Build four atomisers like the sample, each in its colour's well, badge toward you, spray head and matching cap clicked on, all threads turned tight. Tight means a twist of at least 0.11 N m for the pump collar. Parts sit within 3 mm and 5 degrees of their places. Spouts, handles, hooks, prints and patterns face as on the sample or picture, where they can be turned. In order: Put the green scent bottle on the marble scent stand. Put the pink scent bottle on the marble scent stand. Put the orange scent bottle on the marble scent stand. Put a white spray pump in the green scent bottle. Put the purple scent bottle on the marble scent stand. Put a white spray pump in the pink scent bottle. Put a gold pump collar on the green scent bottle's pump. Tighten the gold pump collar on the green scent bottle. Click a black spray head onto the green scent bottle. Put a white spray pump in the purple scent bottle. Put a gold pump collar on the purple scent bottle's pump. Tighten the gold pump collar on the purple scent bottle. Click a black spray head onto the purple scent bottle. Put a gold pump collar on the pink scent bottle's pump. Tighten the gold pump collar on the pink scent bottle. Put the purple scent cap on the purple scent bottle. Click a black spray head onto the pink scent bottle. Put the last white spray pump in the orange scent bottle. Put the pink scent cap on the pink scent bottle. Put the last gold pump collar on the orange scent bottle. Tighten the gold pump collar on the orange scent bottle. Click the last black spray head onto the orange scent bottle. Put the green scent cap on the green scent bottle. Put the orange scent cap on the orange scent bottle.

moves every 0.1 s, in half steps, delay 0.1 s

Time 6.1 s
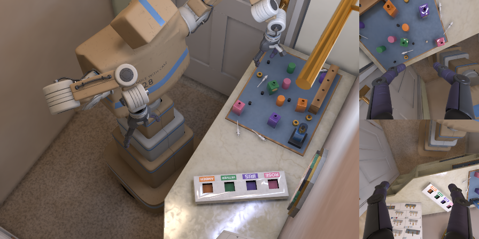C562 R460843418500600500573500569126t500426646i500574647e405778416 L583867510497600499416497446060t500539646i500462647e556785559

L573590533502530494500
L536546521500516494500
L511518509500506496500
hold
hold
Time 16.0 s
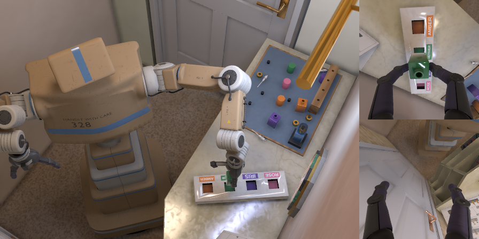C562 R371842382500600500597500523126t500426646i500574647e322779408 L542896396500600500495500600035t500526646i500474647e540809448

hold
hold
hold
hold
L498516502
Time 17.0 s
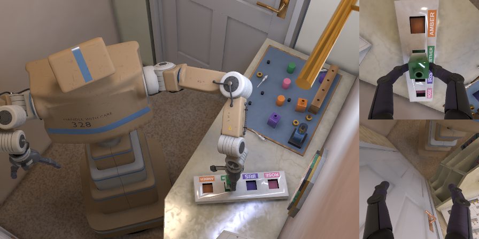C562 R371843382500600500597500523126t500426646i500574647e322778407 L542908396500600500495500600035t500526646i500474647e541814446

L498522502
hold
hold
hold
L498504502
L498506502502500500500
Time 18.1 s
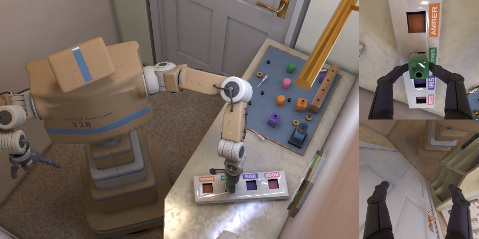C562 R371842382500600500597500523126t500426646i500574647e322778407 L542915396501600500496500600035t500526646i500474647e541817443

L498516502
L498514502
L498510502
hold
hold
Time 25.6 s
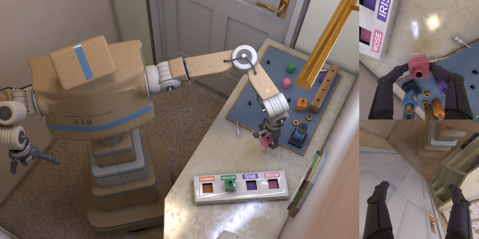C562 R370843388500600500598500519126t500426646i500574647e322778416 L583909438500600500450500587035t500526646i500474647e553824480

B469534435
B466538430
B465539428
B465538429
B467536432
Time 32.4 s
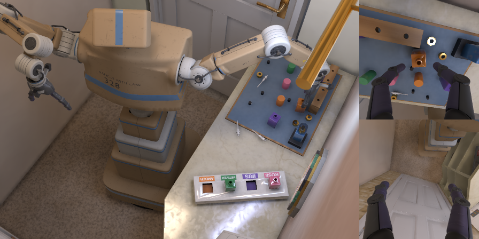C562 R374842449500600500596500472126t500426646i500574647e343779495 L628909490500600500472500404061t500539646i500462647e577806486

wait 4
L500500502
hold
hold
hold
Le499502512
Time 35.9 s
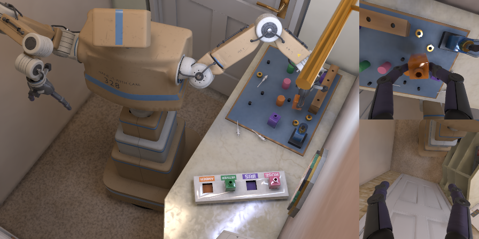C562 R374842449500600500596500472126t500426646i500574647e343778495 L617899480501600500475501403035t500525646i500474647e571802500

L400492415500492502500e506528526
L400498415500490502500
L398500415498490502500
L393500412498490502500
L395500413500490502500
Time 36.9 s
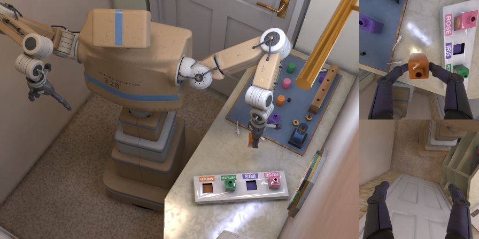C562 R374842449500600500596500472126t500426646i500574647e344778495 L564896433501600500492501400035t500525646i500474647e578806480

L404500419498492502500e483510379
L410500422498492502500e468498388
L406502421498490502500e444478388
L402508417498492500500e420464390
L404528421496494500500e416482396
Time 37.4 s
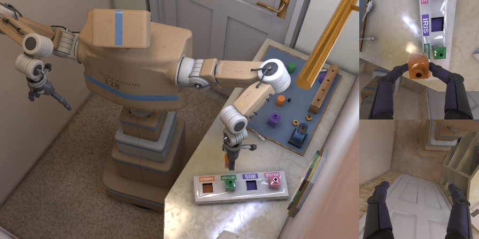C562 R374842449500600500596500472126t500426646i500574647e344778495 L539896411501600501501501400035t500525646i500474647e570805447

L413554428496494502500
L436566447
L466564470
L489546489
L500520498498500502500
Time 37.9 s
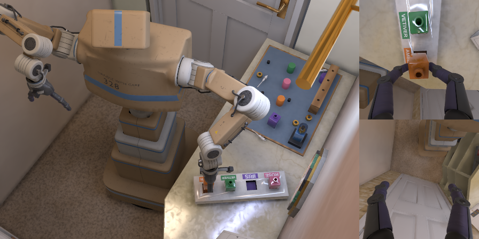C562 R373843448500600500596500472126t500426646i500574647e344778495 L520910395501600501505501400035t500525646i500474647e552806424

hold
hold
L500500500498500500500
hold
hold
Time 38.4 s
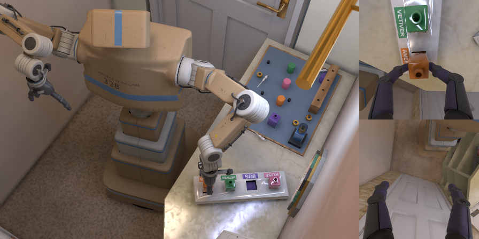C562 R373842449500600500596500472126t500426646i500574647e343778495 L520912394500600500505500400035t500525646i500474647e552808423

L500502502
L502506502
L502508502500500502500
L500510502
L498514502
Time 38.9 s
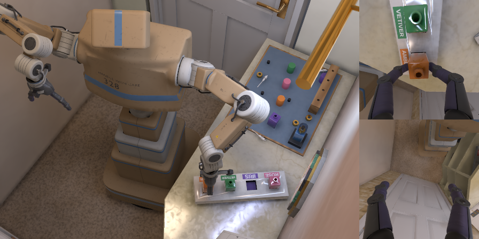C562 R373843449500600500596500472126t500426646i500574647e343778495 L520914394499600500505500400035t500525646i500474647e552808422

L500518502
L500518502
L500518504
L498514504
L500508502
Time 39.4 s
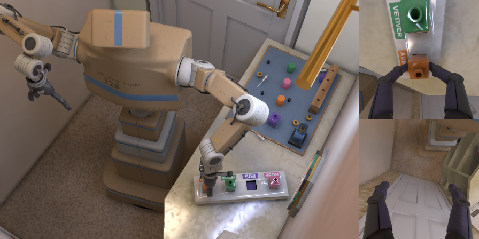C562 R374843449500600500596500472126t500426646i500574647e343778495 L520918394499600500505500400035t500525646i500474647e552811421

L500504502
L500502502
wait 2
Lt500496499i500507498
L500494502t500499500i500501500
L500474502t500502500i500498500
L500454504t500504500i500496500
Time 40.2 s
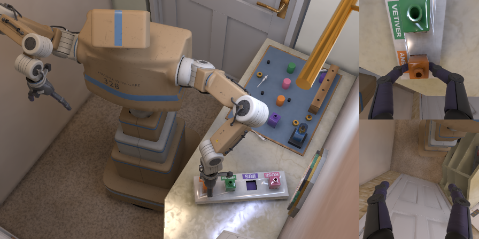C562 R373843449500600500596500472126t500426646i500574647e343778495 L520918394499600500505500400036t500526646i500473647e552811420

L500434506t500511500i500490500
L507424510t500522499i500478499
L522426520500494498500t500531500i500469500
L539436533500488498500t500535500i500464500
L564448553502480500500i500476500
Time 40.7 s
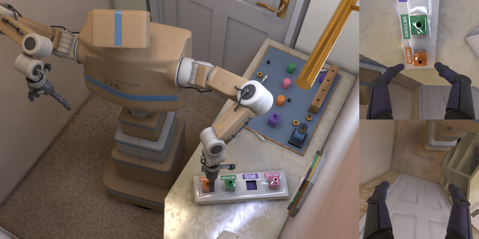C562 R373843449500600500596500472126t500426646i500574647e343778495 L522901396499600499507499400077t500547646i500454647e556802430

L585464572502476500500t500516499i500484499
L594482581502474498500i500494499e574518601
L598494585502472498500e544492611
L596500583502468498500e523474617
L598502585502466498500e513478619
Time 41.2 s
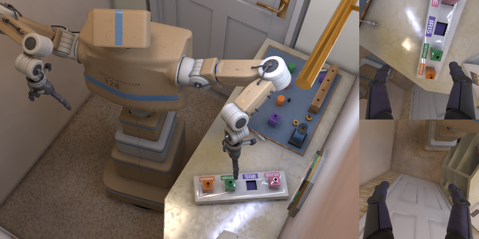C562 R374842449500600500596500472126t500426646i500574647e343778495 L543892414499600499528499404126t500575646i500426647e574804456

L599502587502466498500e504490614
L599502587502464498500e498494610
L598500585502464498500e487494599
L598500585502462498500
L596500585502462498500
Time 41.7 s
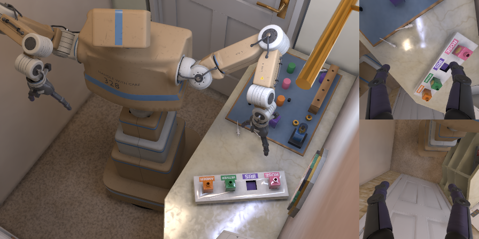C562 R374842449500600500596500472126t500426646i500574647e344779495 L569893436499600499557500418126t500575646i500426647e575802487

L598500585502464496500
L600500585502466496500
L598500585500466498500
L598500585500466498500
L598500585502468498500
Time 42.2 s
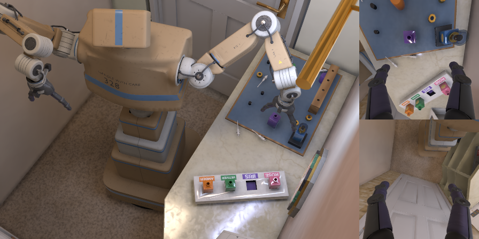C562 R374842449500600500596500472126t500426646i500574647e344779495 L595893458499600499581500441126t500575646i500426647e570802502

L598504583502470496500
L598510581502472496500
L590528574502476496500
L573546563502482498500
L547552539502488498500
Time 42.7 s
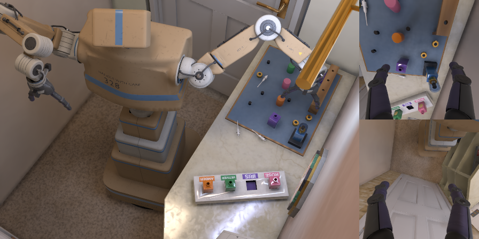C562 R374842449500600500596500472126t500426646i500574647e344779495 L620896480499600499593501464126t500575646i500426647e573806501

L523548518502494496500
L508530505
hold
hold
hold
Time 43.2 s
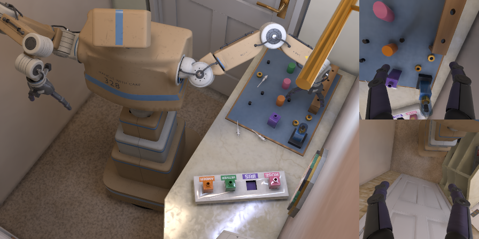C562 R374842449500600500596500472126t500426646i500574647e344779495 L627905485500600499595500470126t500575646i500426647e577814500

B500500501
L498500500 B501496510
B504488527
B507481545
B509477556
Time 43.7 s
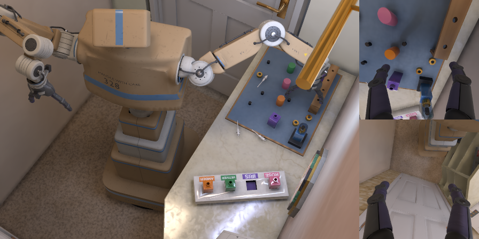C562 R374842446500600500597500476126t500426646i500574647e341779491 L626905492500600500596500473126t500575646i500426647e574813505

B510475560
B510477556
B508481546
B504488529
hold
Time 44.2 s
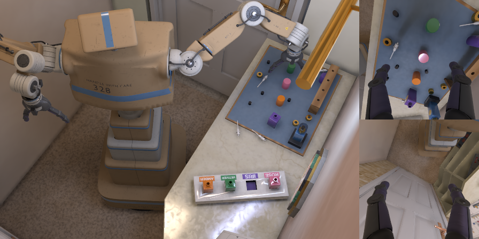C562 R373843430500600500600500496126t500426646i500574647e333779468 L611905525501600500600499492126t500575646i500426647e559814528

hold
hold
hold
hold
L496520500
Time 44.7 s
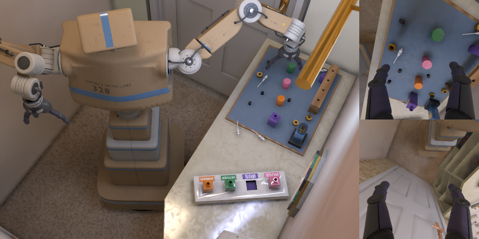C562 R374842429500600500600500498126t500426646i500574647e333779466 L609905528500600500600500495126t500575646i500426647e557814530

L496542500
L496558500
L496564502
L496562500
L496554500
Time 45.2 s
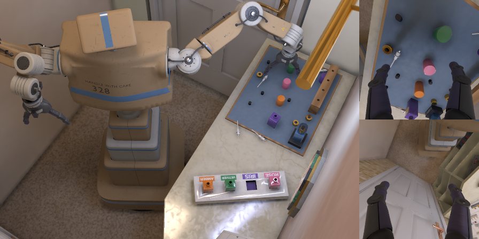C562 R373842429500600500600500498126t500426646i500574647e333779466 L609916528500600500600500494126t500575646i500426647e559820531

L496542502
L498530500
L500516504
L505504508
L505500510
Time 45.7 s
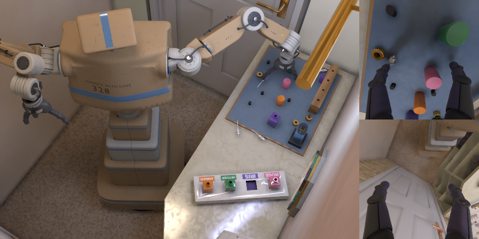C562 R373842429500600500600500498126t500426646i500574647e333779466 L608926528500600500600500494126t500575646i500426647e561826531

L505502508
L504502506
L504500506
L502500506
L503502508
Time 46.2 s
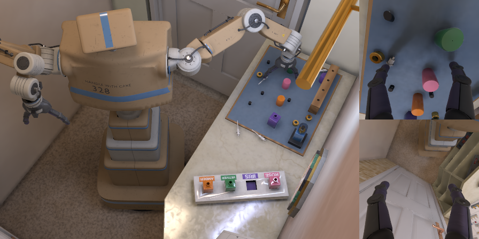C562 R373842429500600500600500498126t500426646i500574647e333779466 L610926530500600500600500494126t500575646i500425646e562827530

L503502508
L505502508
L504502506i500502501
L502498506
L500484504
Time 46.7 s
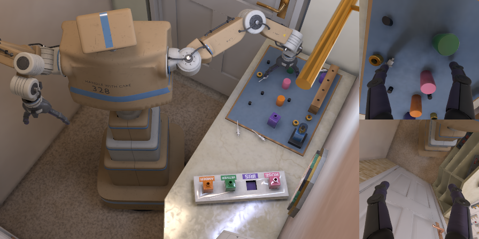C562 R373842429500600500600500498126t500426646i500574647e333779466 L611926532500600500600500495126t500575646i500423646e562828529

L498470502i500504501
L498476500i500502500
L498492498500500500500i500500499
L498500500i500499500
hold
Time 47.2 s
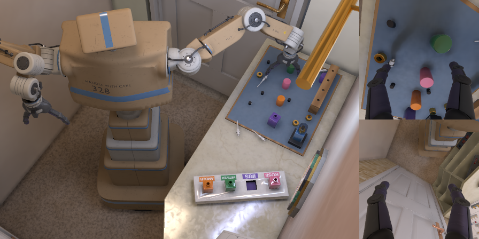C562 R373842429500600500600500498126t500426646i500574647e333779466 L612921532500600500600500495126t500575646i500428647e561825529

Li500499500
hold
hold
L496502502
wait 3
L496484498t500488500i500512500
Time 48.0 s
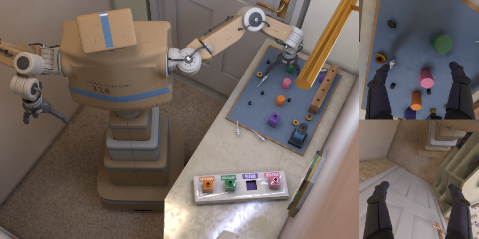C562 R373842429500600500600500498126t500426646i500574647e333779466 L611921532500600500600500495126t500575646i500426646e561825529

L490466495496506500500
L471458488486522501500t500489500i500511500
L453458481474538504500t500492500i500511500
L432474471465554511500t500493500i500511500
L419494464459566517500t500494500i500511500
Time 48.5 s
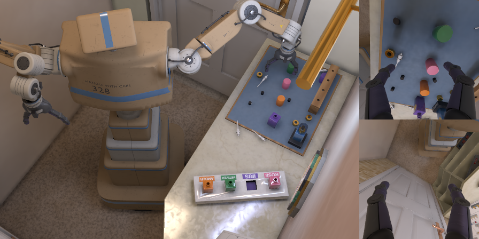C562 R373842429500600500600500498126t500426646i500574647e333779466 L606913529499600491598499480105t500561646i500440647e556818534

L421516462459566521500t500495500i500511500
L436532469469552518500t500494500i500511500
L458540479481532513500t500493500i500511500
L481538491490514507500t500492500i500512500
L492524497496506502500t500492500i500512500
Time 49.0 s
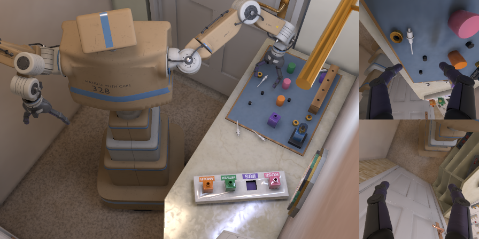C562 R373842429500600500600500498126t500426646i500574647e333779466 L588917520474591469577500436078t500551646i500457647e557820534

Lt500492500i500512500
Lt500492500i500512500
Lt500492500i500505500
Lt500489500i500506500
Lt500488500
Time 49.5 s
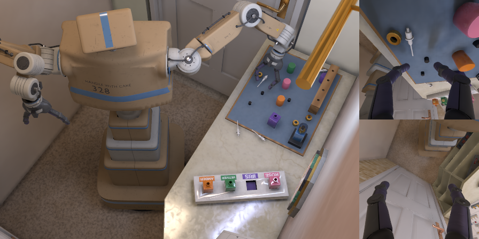C562 R373842429500600500600500498126t500426646i500574647e333779466 L587920520472591468575500434050t500539647i500472647e558822533

Li500501500 B499500500
Lt500494498i500512497 B492504500
Lt500496500i500501500 B481510501
Lt500493498i500510497 B470516501
Lt500498501i500496501 B465518500
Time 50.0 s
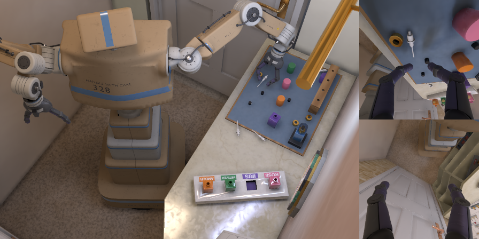C562 R375843432500600501600500498126t500426646i500574647e335779469 L589920523473591468575500434029t500526646i500480646e560822537

B468516500
Lt500502501 B477512501
hold
hold
L494500494t500498500i500501500 B500500500
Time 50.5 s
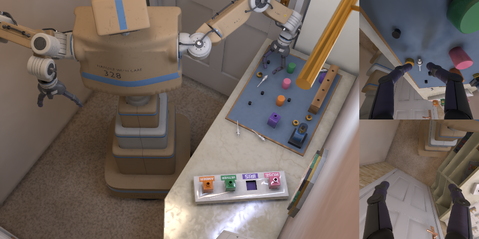C562 R383842447500600500600500498126t500426646i500574647e342779483 L597920538472590468575500434031t500524646i500477647e567822551

L494510494500496500500t500494500i500505500
L491520493500494500500
L494532494t500494500i500505500
L494538496t500494500i500505500
L498534500t500494500i500505500
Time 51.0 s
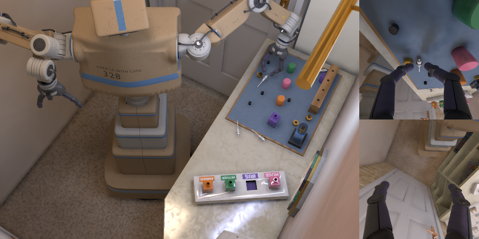C562 R383842446500600500600500498126t500426646i500574647e342779483 L595924536473591467577500436021t500519646i500481647e566824552

L498522500t500494500i500505500
L498512500t500494500i500505500
Lt500494500i500505500
L498502502t500494500i500505500
L498500502t500495500i500505500
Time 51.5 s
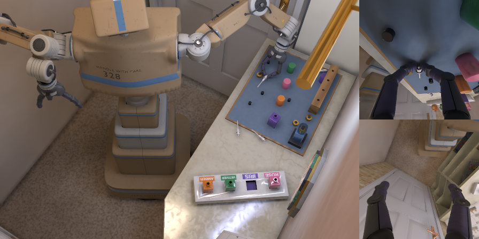C562 R383842446500600500600500498126t500426646i500574647e342779483 L595929535473591467577500436006t500510646i500488647e567828552

L498484500t500498499i500501499
L496466496502498500500t500496497i500506497
L491456483504490498500t500495497i500508496
L483456461508480495500t500496498i500507497
L469460430513466491500i500506498
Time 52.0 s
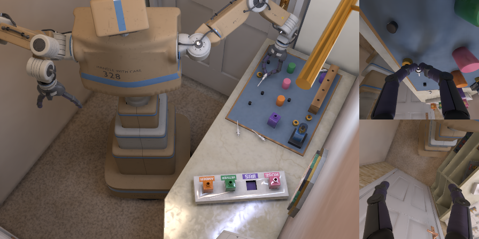C562 R383842446500600500600500498126t500426646i500574647e342779483 L595923534475591468579500439000t500507646i500490646e565823553

L459464405519454489500e459436511
L454466389525442488500e484428477
L447472378529434492500t500496498i500507497e514444451
L449474377532428496500t500495498i500509497
L451474379534424498500t500494498i500510496
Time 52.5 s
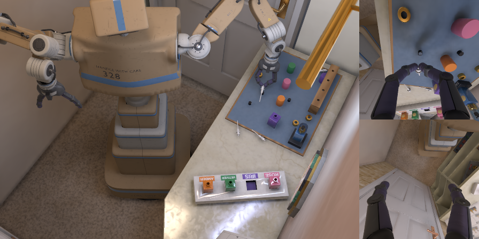C562 R383842446500600500600500498126t500426646i500574647e342778483 L585913509496598482598500479000t500507646i500490646e559808552

L455476383536422503500t500493497i500511495
L457478385535422507500t500492497i500511495
L458478387533422514500t500492496i500512495e553540354
R498502504 L460478395529424518500t500493497e534546367
L463482408524430520500
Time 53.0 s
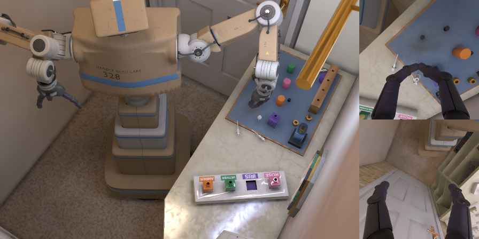C562 R383843446500600500600500498126t500426646i500574647e342779483 L574906478494599513588499547000t500505645i500493645e577810516

L468484422520438521500e506532413
L470482424518440523500e488498417
L466480412516434527500e474476414
L462478398512426533500e475486426
L460476387509420537500t500497499i500504499
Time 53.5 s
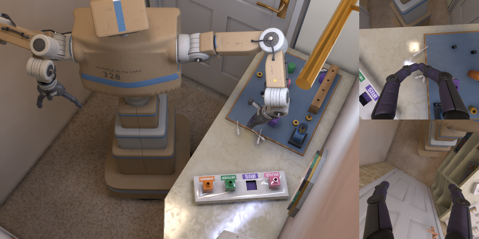C562 R383842446500600500600500498126t500426646i500574647e342779483 L565901456464591520547499588000t500505645i500493645e577815490

L460474389503422538500t500499499i500502499
L458474389497422538500i500502499
L458474389493424537500
L458474387489428535500
L455474385484432531500
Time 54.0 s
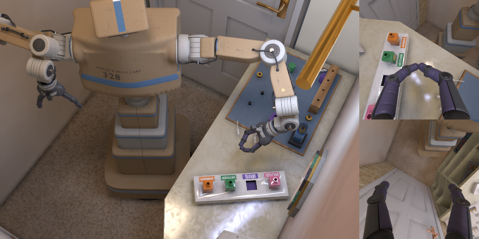C562 R383842446500600500600500498126t500426646i500574647e342779483 L553895425433573486478499598000t500506645i500492646e579826487

L458480393484440525500
L461488405483450519500
L471504432487466513500
L483520461491480509500
L493520484
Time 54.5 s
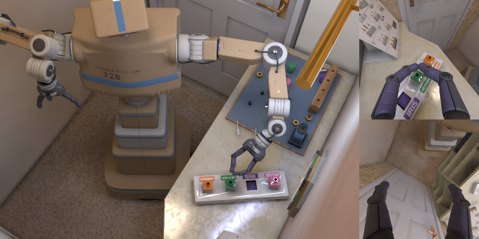C562 R383842446500600500600500498126t500426646i500574647e342779483 L543891398436556448436499577000t500506645i500492646e582835491

L496508496494496500500
hold
hold
hold
hold
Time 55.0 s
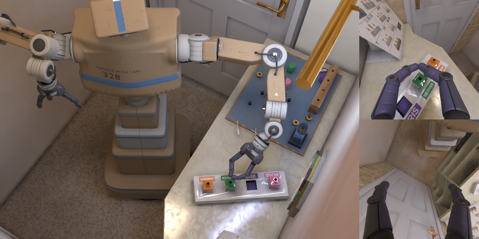C562 R383842446500600500600500498126t500426646i500574647e342779483 L543894396437553443433500574000t500506645i500492646e582836491

Li500503499
L500500500
hold
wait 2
L507494516509500489500
L516486531520500478500t500497499
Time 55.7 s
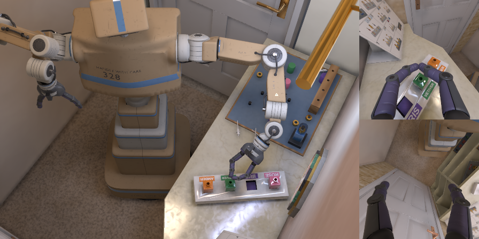C562 R383842446500600500600500498126t500426646i500574647e342779483 L543894396437554444433500574000t500506645i500492646e582836491

L526478548535500461500
L530476558548502446500
L535472562555502436500
L537474561557500434500
L537482561554500438500i500504499
